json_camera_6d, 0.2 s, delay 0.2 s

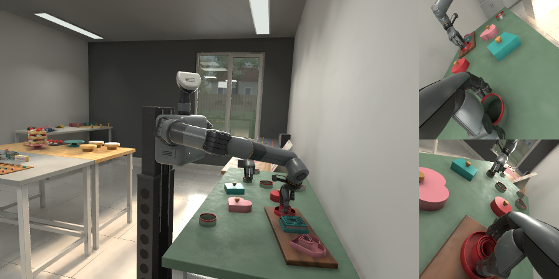R 342 303 1112, -5 99 12, 14 -11 98, 49, tips 17 14 124, 26 78 125, 6 79 125, -13 41 60. L 254 252 1650, -4 99 13, -11 -13 99, 74, tips 17 -2 124, 28 -94 125, 6 -92 125, -13 -41 66. Base. Camera 481, 5 -99 -13
{"right": {"position": [0.342, 0.303, 1.112], "rotation": [-0.990, -0.061, 0.130, 0.136, -0.113, 0.984], "gripper": 0.049, "thumb": [0.017, 0.014, 0.124], "index": [0.026, 0.078, 0.125], "middle": [0.006, 0.079, 0.125], "ring": [-0.013, 0.041, 0.060]}, "left": {"position": [0.254, 0.252, 1.650], "rotation": [-0.993, -0.021, -0.114, -0.110, -0.132, 0.985], "gripper": 0.074, "thumb": [0.017, -0.002, 0.124], "index": [0.028, -0.094, 0.125], "middle": [0.006, -0.092, 0.125], "ring": [-0.013, -0.041, 0.066]}, "base": [0.000, 0.000, 0.000]}

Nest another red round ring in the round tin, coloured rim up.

{"right": {"position": [0.341, 0.305, 1.112], "rotation": [-0.990, -0.060, 0.130, 0.136, -0.112, 0.984], "gripper": 0.034, "thumb": [0.017, 0.019, 0.123], "index": [0.026, 0.076, 0.125], "middle": [0.006, 0.077, 0.124], "ring": [-0.013, 0.041, 0.060]}, "left": {"position": [0.254, 0.253, 1.650], "rotation": [-0.993, -0.021, -0.112, -0.108, -0.131, 0.985], "gripper": 0.075, "thumb": [0.017, -0.002, 0.124], "index": [0.028, -0.092, 0.125], "middle": [0.006, -0.092, 0.125], "ring": [-0.013, -0.041, 0.066]}, "base": [0.000, 0.000, 0.000]}
